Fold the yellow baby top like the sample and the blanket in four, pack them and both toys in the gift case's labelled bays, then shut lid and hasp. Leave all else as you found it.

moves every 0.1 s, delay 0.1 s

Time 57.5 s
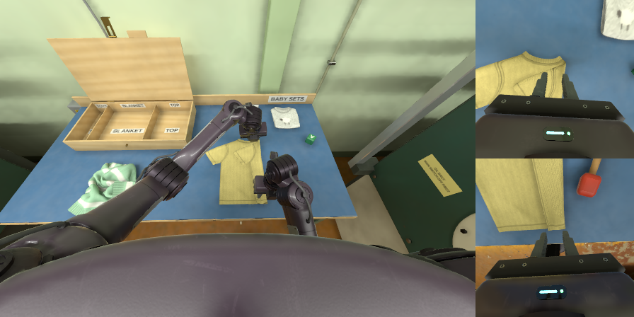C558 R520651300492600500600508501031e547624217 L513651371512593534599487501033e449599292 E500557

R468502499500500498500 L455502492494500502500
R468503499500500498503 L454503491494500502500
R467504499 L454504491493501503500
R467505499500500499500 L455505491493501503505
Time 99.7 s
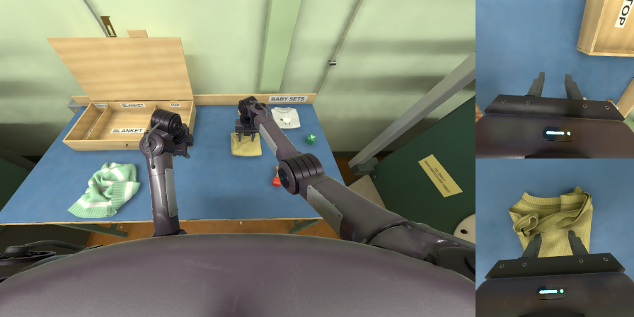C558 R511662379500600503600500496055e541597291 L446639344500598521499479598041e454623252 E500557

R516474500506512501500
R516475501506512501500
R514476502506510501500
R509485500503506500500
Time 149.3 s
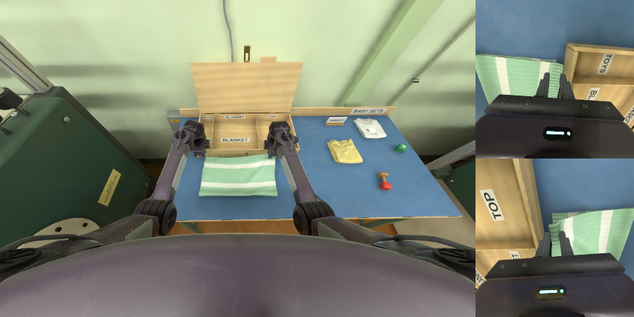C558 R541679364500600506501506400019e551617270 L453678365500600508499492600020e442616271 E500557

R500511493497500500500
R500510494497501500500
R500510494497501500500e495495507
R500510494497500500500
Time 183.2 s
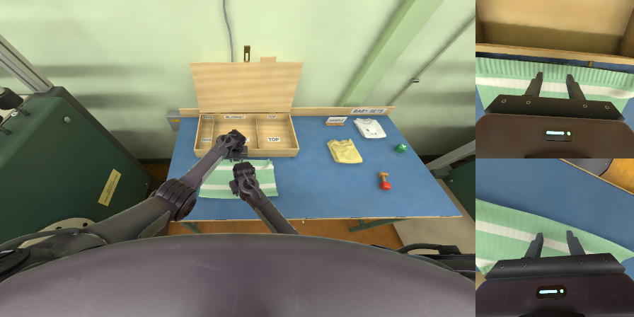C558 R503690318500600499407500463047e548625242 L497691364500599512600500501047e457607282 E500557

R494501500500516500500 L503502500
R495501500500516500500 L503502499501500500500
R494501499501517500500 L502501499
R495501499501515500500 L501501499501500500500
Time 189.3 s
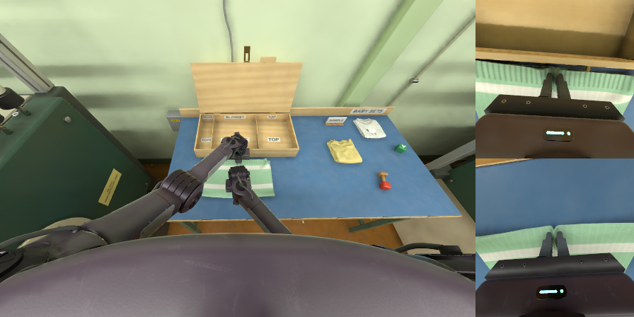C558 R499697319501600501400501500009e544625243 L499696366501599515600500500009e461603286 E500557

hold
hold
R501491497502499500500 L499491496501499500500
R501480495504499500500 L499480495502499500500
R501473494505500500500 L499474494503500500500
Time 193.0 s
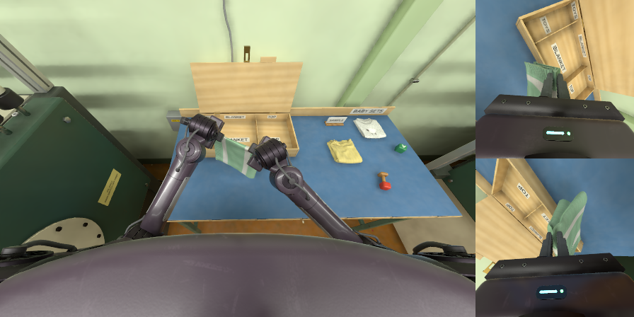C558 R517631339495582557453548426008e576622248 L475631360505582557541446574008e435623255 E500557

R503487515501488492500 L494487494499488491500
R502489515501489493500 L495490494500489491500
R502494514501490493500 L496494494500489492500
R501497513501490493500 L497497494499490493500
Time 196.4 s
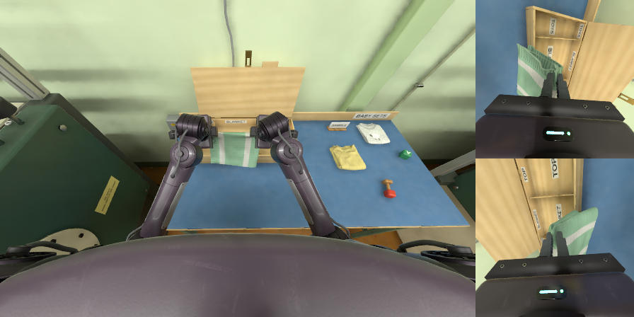C558 R518627356493582557497557418008e562623256 L471627355507582557494443582008e436624253 E500557

B531501501
R500496493501500500500 B521501501
B509501500
hold
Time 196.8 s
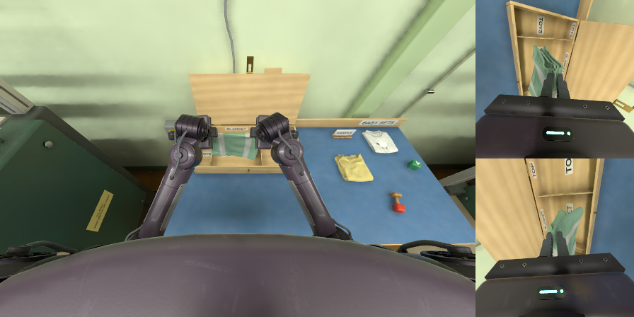C558 R518627354493582557496557418008e563623252 L471626353507582557494443582008e435624248 E500557

hold
L500499499
R501501502
hold
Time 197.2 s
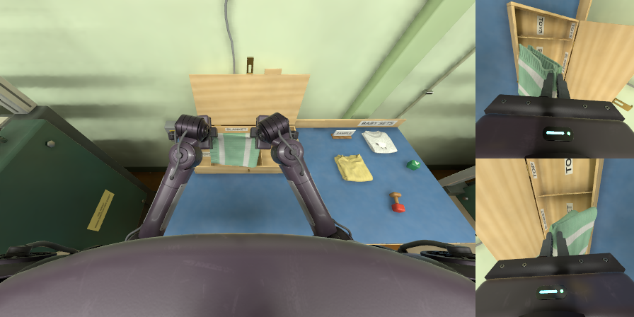C558 R518626355493582557496557418008e562623255 L471626355507582557494443582008e436624251 E500557

hold
hold
hold
hold
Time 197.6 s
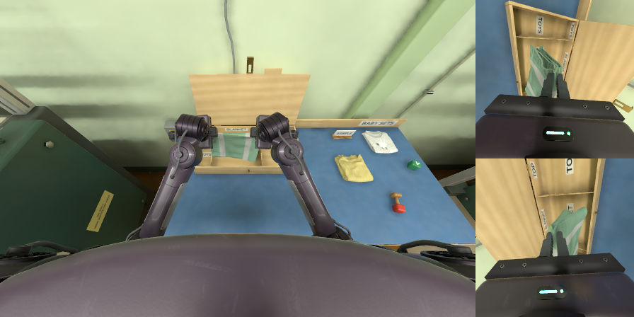C558 R518627355493582557496557418008e562623253 L471626355507582557494443582008e436624250 E500557

hold
hold
hold
L500499499
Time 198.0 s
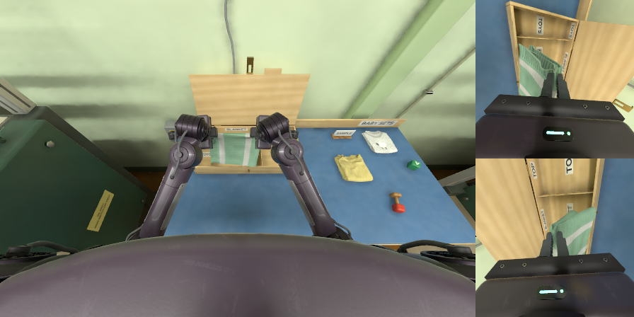C558 R518627355493582557496557418008e562623254 L471626355507582557494443582008e436624250 E500557

hold
R500499499 L500499499
R500499505 L500499505
R501499512 L501499512
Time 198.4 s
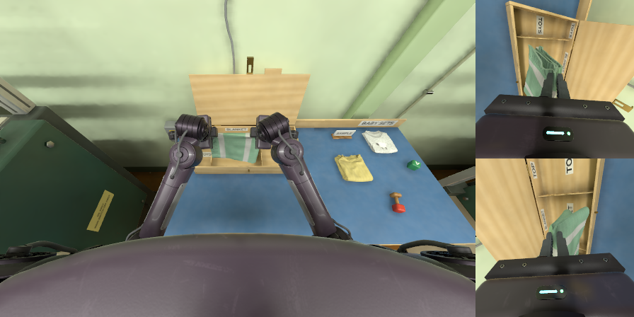C558 R518627355493582557496557418008e562623255 L471626355507582557494443582008e436624251 E500557

R501499518 L501499518
R501500521 L502500521
R502499523 L502500523
R502499524 L502498524
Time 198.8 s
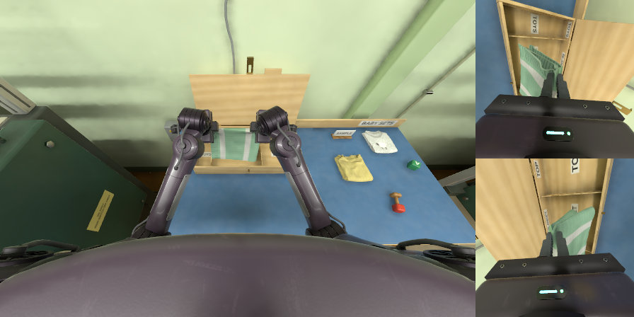C558 R519627364493582557496557418008e558621260 L472627364507582557494443582008e441622258 E500557

R501499526 L501498526501500500500
R501499527 L501499528
R502498528501500500500 L502499529
R502499528 L502499528
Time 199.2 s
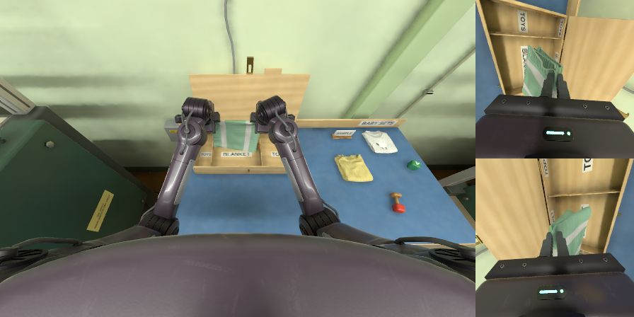C558 R519627376493582557496557418008e554618269 L472627376507582557494443582008e445619267 E500557

R502499527 L502499526
R502498525 L502499525
R501498523 L501498523
R501499521 L501498520
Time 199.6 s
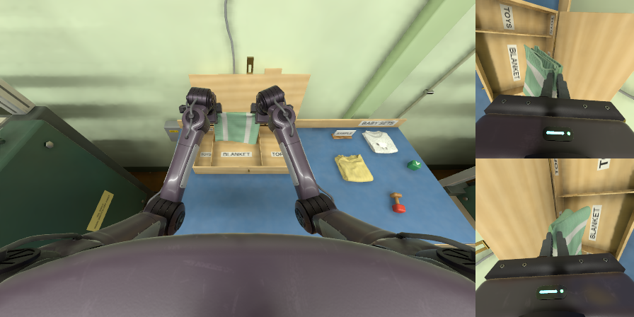C558 R520627388493582557496557418008e552612277 L473627388507582557494443582008e449613275 E500557

R501499517500500501500 L501499517
R501498513 L501499513500500500500
R500498507501500500500 L500498507
L500498501
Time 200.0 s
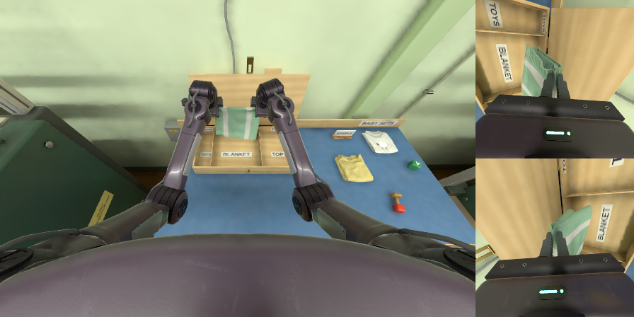C558 R520627396492582557495557418008e550609281 L474627396507582557495443582008e450609280 E500557

hold
hold
hold
hold
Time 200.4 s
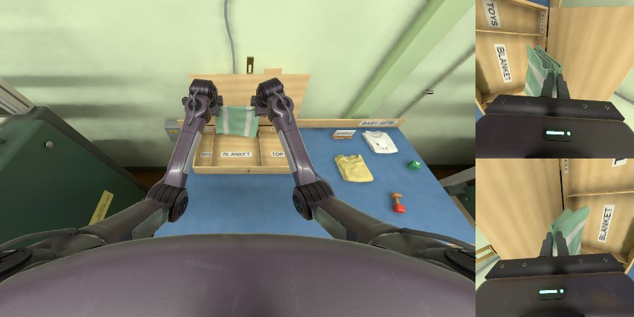C558 R520627396493581557495557418008e550609282 L474627396507582557495443582008e450610280 E500557

hold
hold
hold
hold
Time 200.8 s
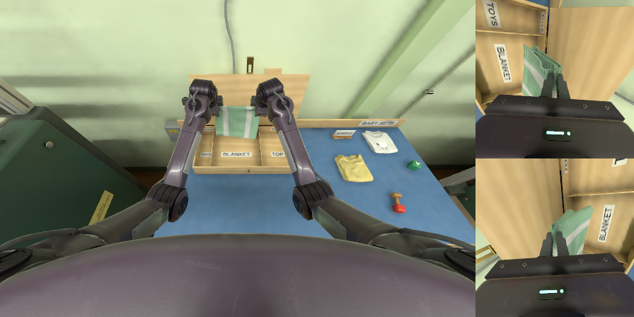C558 R520627396493582557495557418008e550609281 L474627396507582557495443582008e450610280 E500557

hold
hold
hold
hold
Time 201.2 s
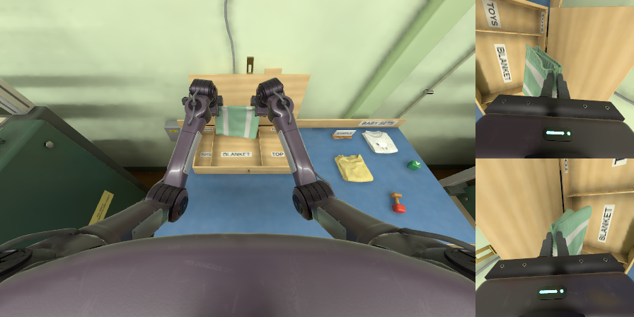C558 R520627396493582557495557418008e550609281 L474627396507582557495443582008e450610280 E500557

hold
hold
hold
hold
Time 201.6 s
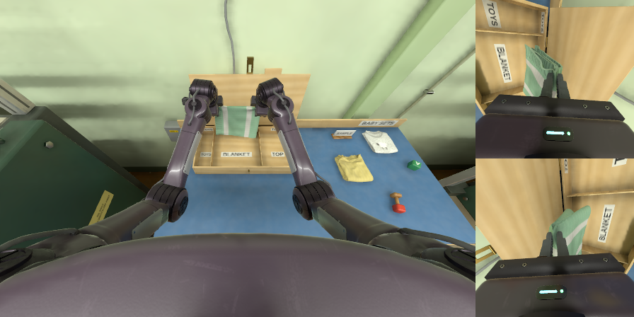C558 R520627396493582557495557418008e550609281 L474627396507582557495443582008e450610280 E500557

hold
hold
hold
hold
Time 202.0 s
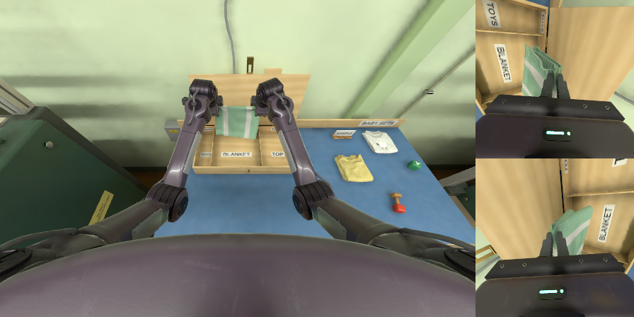C558 R520627396493582557495557418008e550609281 L474627396507582557495443582008e450610280 E500557

hold
hold
hold
hold
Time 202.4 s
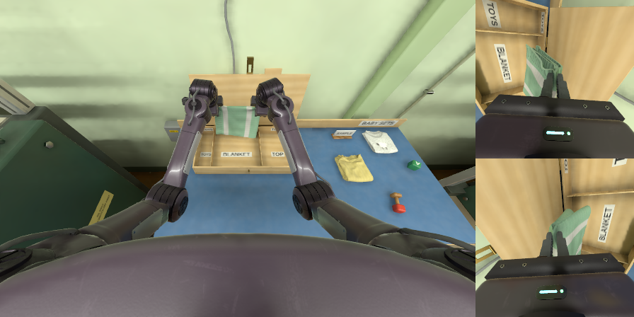C558 R520627396493582557495557418008e550609281 L474627396507582557495443582008e450610280 E500557

hold
hold
hold
hold
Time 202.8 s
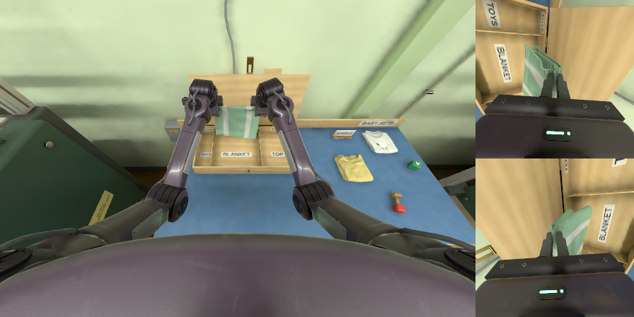C558 R520627396493582557495557418008e550609281 L474627396507582557495443582008e450610280 E500557

hold
hold
hold
hold
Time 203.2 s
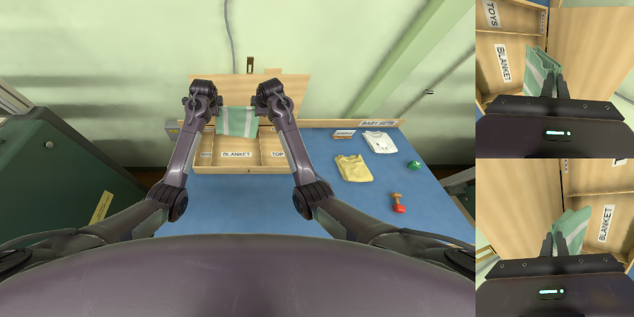C558 R520627396493582557495557418008e550609281 L474627396507582557495443582008e450610280 E500557

hold
hold
hold
hold
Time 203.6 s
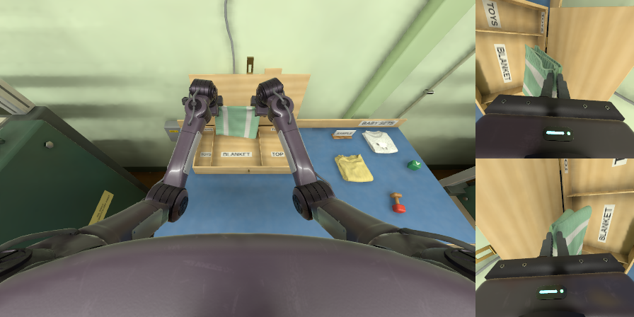C558 R520627396493582557495557418008e550609281 L474627396507582557495443582008e450610280 E500557

hold
hold
hold
hold
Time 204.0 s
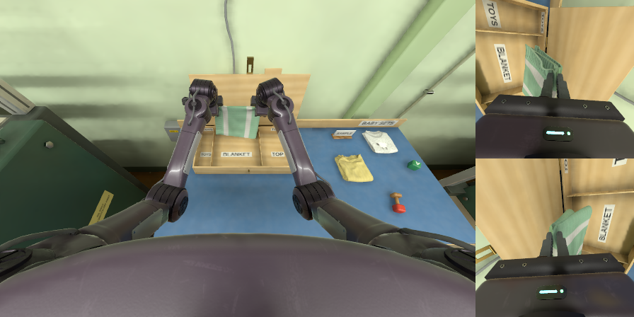C558 R520627396493582557495557418008e550609281 L474627396507582557495443582008e450610280 E500557

R501507503 L500507503
R501515508499499500500 L500515508499500500500
R500518510498499499500 L500518511
R500518510 L499517511
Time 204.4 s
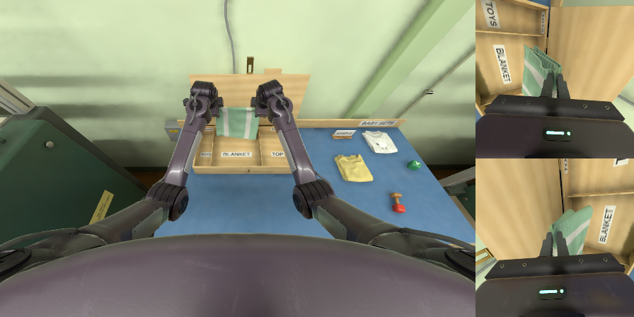C558 R521631399492582556495556417008e550607284 L474631399507582556495444583008e451608282 E500557

R500517510499500500500 L499518509499500499500
R500517509 L499516508
R500513510499500500500 L500513510499500500500
R501511511 L500510511
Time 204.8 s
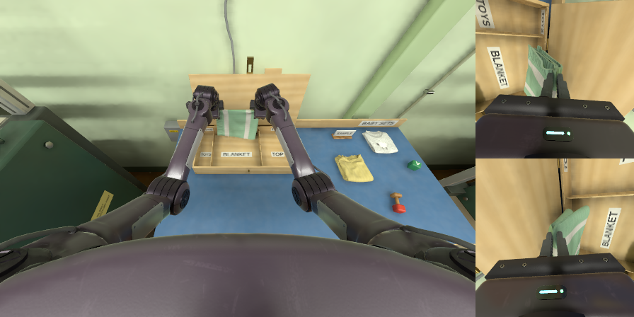C558 R520640404493583555495554416008e549604287 L474640404508583555495445583008e452605285 E500557

R501508512 L500508512499499500500
R500508512499499500500 L500509512
R500508512 L500508512
R500508510 L499508510499500500500
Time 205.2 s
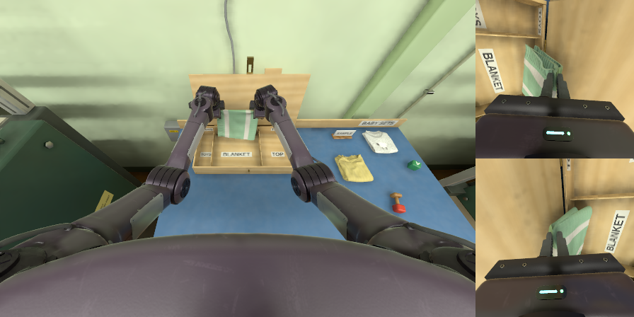C558 R521644410492584553496553415008e547597293 L474644410507584554495446584008e453598291 E500557

R500508502499500500500 L499508503
R500507495498500500500 L500507495498500500500
R500507491498500499500 L500507491498500500500
R500507490498499499500 L499507490498500499500
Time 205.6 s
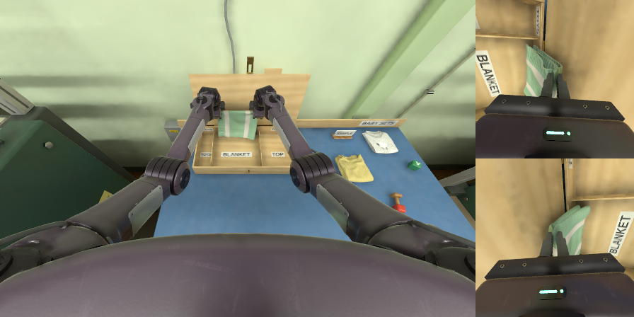C558 R521648411492585551496551414008e547595294 L474648411507585552495448585008e453596292 E500557

R501510487497499500500 L499511487496500500500
R501513484495500500500 L499513484495500500500e504501498
R501513482495500500500 L500513482495500500500
R500513481495499500500 L500513481495500500500
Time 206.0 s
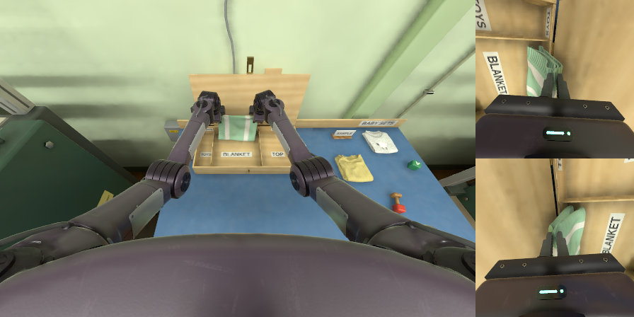C558 R520654406492588547496547412008e547598292 L474654406508588547495453588008e454599290 E500557

R501513481495499500500 L500512481495501500500
R501513482496500500500 L499513481495501500500
R500514481495500500500 L499514482495500500500
R500513482495499500500 L499514482495500500500
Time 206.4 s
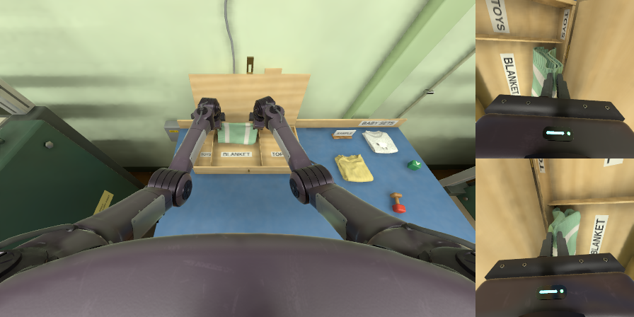C558 R521660399492591541497541409008e548602288 L474660399508591541496459591008e453603286 E500557

R500513482495499500500 L500513482495500500500
R501513482495500500500 L500513482496501500500
R500513481495500500500e496504495 L500513481495501500500
R500513482495499500500e496503495 L499513482495500500500
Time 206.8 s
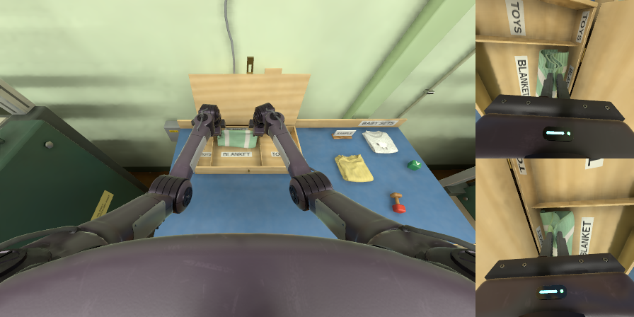C558 R521666392492594534497534406008e547606284 L474666392508594534497466594008e453607282 E500557

R500513484496500500500 L499512484496500500500
R500511486496500500500 L499512486496500500500
R500511487496500500500 L500511487496501500500
R500511488496499500500 L500511488496501500500
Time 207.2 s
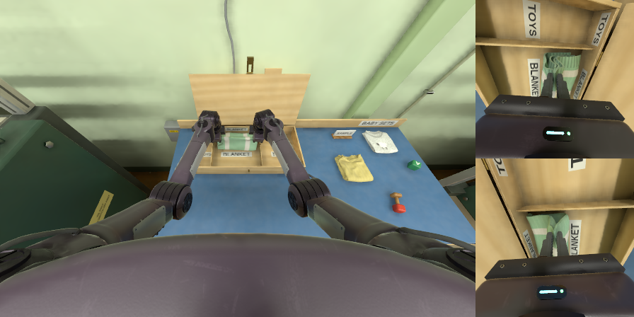C558 R521672386491596528498528404008e547608282 L474672386508596528497472596008e453609280 E500557

R500512487496499500500 L500511488496500500500
R500511487496500500500 L500511487496500500500
R500511487496500500500 L500511486496500500500
R500511487496500500500 L499511487496500500500
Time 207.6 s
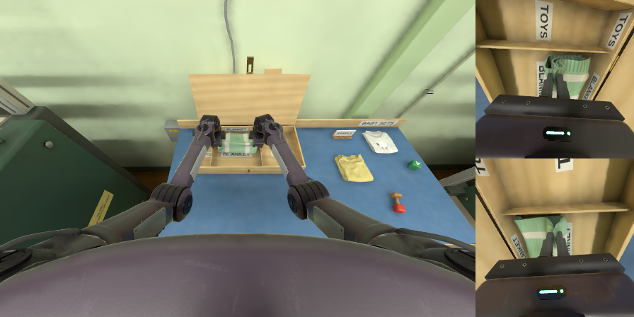C558 R521677381491597523498522403008e547609281 L474678381508597523498477597008e453610279 E500557

R501511487496500499500 L499511488496501500500
R501511487496499500500 L500511488496501500500
R500511487496499500500 L500511487496500500500
R500511487496500500500 L500511487496500500500
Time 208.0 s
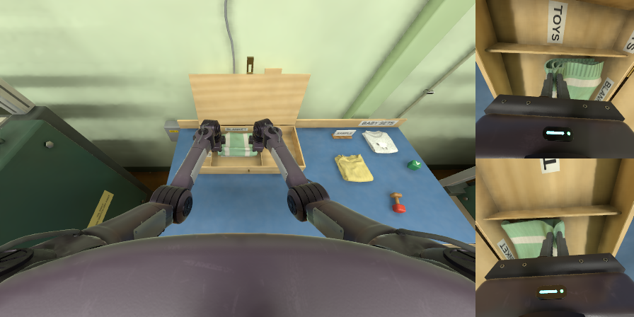C558 R521683376491598517499517401008e546610280 L474683376509598517499483599008e453610278 E500557

R500511487496500500500 L499511487496500500500
R500511487496500500500 L499511487496500500500
R500510487496499500500 L500511487496500500500
R501510488497499500500 L500510488497501500500
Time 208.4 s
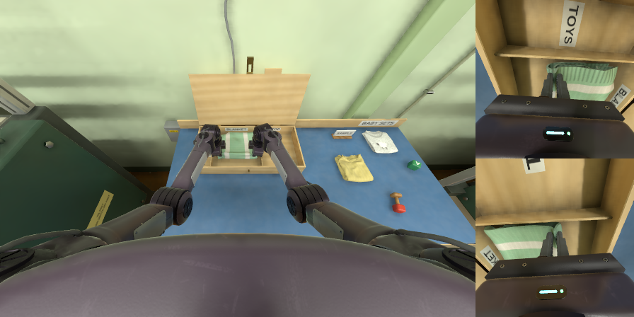C558 R521688371491599511499511401008e546610279 L474688371509599511499489599007e453611278 E500557

R501506492498500500500 L500505492498501500500
L499501496
hold
hold
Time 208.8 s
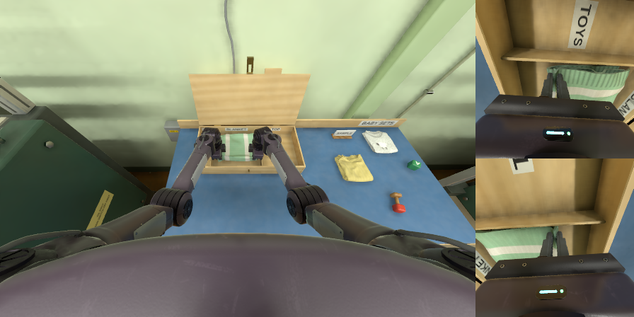C558 R521691369491599509500509400008e546610279 L474691369509599509499491600007e453611277 E500557

R500500496502500499500 L500499496502499500500
R500501493505501499500 L500500492505499500500
R501501490506501500500 L499501490506500500500
R501501490506500500500 L499500491506499500500
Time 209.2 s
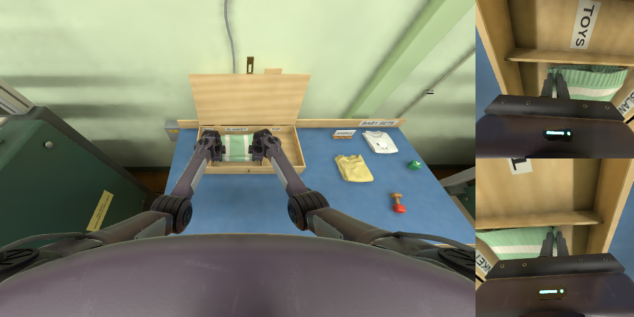C558 R521691367492599515499515401008e548615273 L474691366509598515499485599007e453615271 E500557

R500502491505500500500 L500501492506499500500
R500502492505501500500 L500502493505499500500
R500502492506501500500 L500501493506499500500e501506486
R500502492506501500500 L500501492506500501500
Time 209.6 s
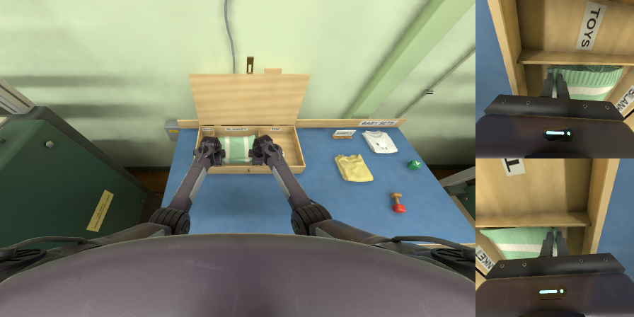C558 R521692364492597523498523403008e550619266 L473692364509597523497477597007e452619263 E500557

R500502491506500500500 L500501491506500501500
R500502491505500500500 L500501492506499500500
R500501494503501499500 L500500495
hold
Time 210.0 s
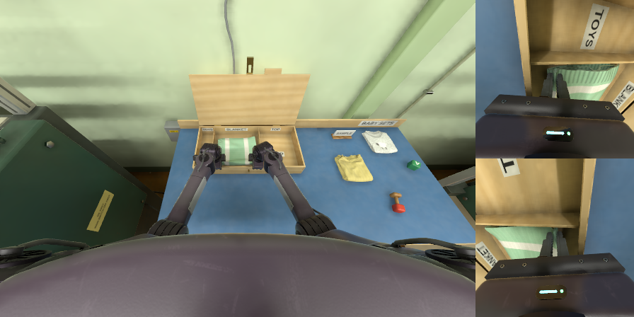C558 R521692362492595531497530405008e553621261 L474692362508595531497469595007e451622258 E500557

R500502499500500500500
hold
R500501498
R500499499 L500497501501500500500
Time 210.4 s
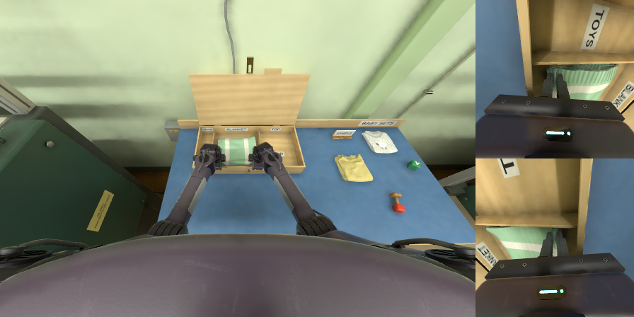C558 R521692362492595531497531405008e553622261 L474692362508595530497470595007e451622258 E500557

R500487507502500500500 L499485508502500500500
R500472516504500500500 L499472517504500500500
R500465520505500500500 L500465521505500500500
R500464520505500500500 L500464520505500500500
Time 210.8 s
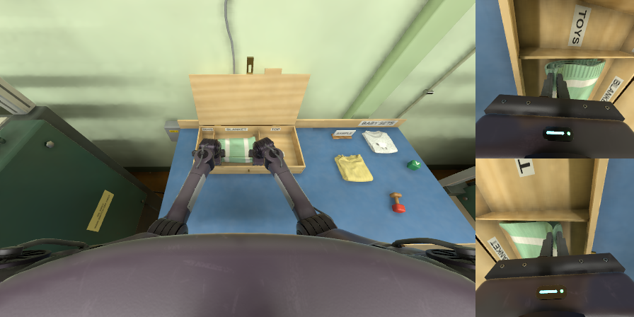C558 R521683368492593535497535406008e553621262 L474683368508593535497465594007e450621260 E500557

R500464519505500501500 L500464520506499500500
R500465520505500501500e495495512 L500465520506499500500
R499469522505500500500e495493515 L500468521505500500500
R499472524505501500500e497490519 L500471524505500500500
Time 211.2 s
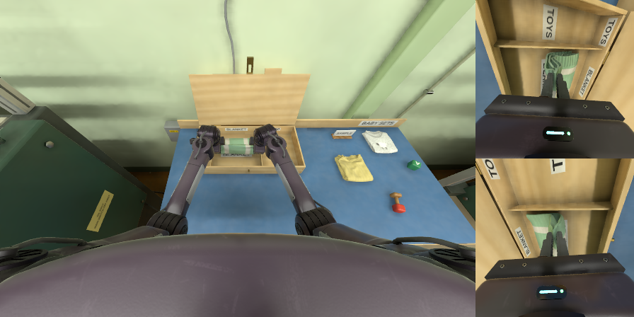C558 R520668377491591541497541409007e552618267 L473668377508590542496458591007e450619265 E500557

R500474525505501500500e498489519 L500474525505500500500
R501474524505500500500 L500474525505500500500
R501473524505500500500 L500474524505499500500
R500473524505501500500 L500473523506499500500
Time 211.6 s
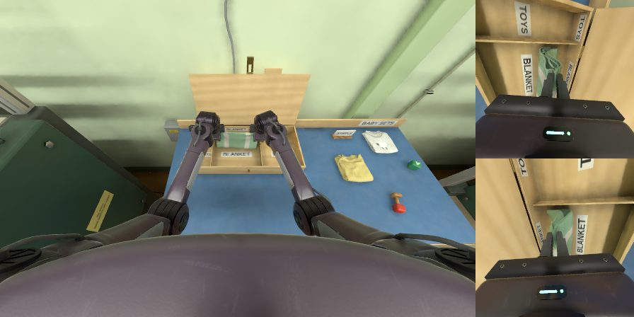C558 R521657388492588548496547412007e551614275 L473656388507587548496452588007e451614273 E500557

R500473523506501500500 L500473523506500500500
R500474523506500500500 L500474524505500500500
R500481524505500500500 L500480524505499500500
R500487524505500500500 L500487524505499500500
